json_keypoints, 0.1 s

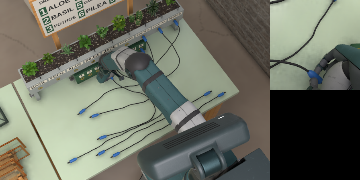R 653 55 29, 18 -58 -80, 13 82 -56, 1, tips 18 35 105, 19 57 108, 7 45 63. Base. Camera -135 363 1684, 36 -20 -91, -50 -87 -1
{"arm": {"points": [631.0, 123.8, 124.2, 651.8, 46.2, 34.5, 654.5, 63.2, 22.8], "thumb": [17.5, 35.2, 104.9], "index": [18.7, 57.4, 107.5], "middle": [6.7, 44.7, 63.0]}, "base": [0.0, 0.0, 0.000]}

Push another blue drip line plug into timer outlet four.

{"arm": {"points": [649.2, 124.4, 122.7, 670.4, 46.9, 33.0, 673.3, 63.2, 21.8], "thumb": [19.1, 49.2, 97.6], "index": [21.9, 42.1, 97.5], "middle": [6.7, 44.8, 63.0]}, "base": [0.1, 0.0, 0.000]}
